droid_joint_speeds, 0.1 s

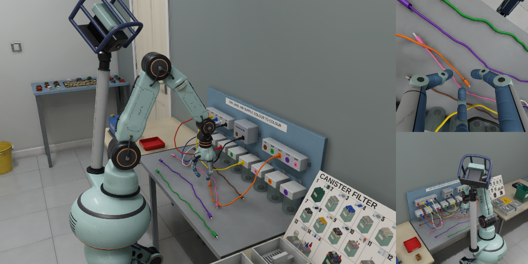R joints 7 8 130 3 32 -95, 327 -43 96, 0 1 -100, 8 100 1, 40, tips 0 -28 146, 24 14 146, -24 14 147. Torso joints 215. Base. Camera -397 -1257 871, 46 81 -37, 87 -49 0

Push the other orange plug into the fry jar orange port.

[-0.12, 0.37, 0.09, -0.01, -0.46, -0.16, 0.72, 0.000, 0.000, 0.000, 0.000, 0.000, 0.000, 0.000, 0.000, 0.000, 0.000, 0.000, 0.000, 0.00]
